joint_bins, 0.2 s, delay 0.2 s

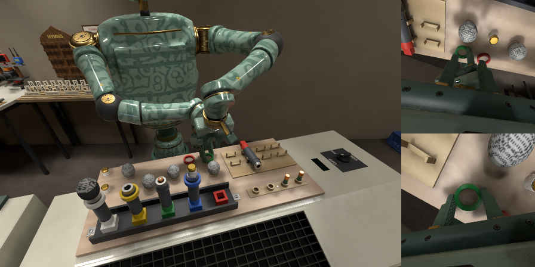R joints 66 -10 -97 78 81 -90 74, 360 158 10, 14 14 -98, 71 -71 0, 46. L joints 97 30 -106 90 137 -100 87, 442 149 136, -27 -1 -96, 0 -100 1, 36. Torso joints 409. Base. Camera 902 18 523, -80 17 -58, 23 97 -4

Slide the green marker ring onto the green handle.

129 128 129 129 130 126 129 82 122 143 124 119 137 116 110 106 128 128 128 128
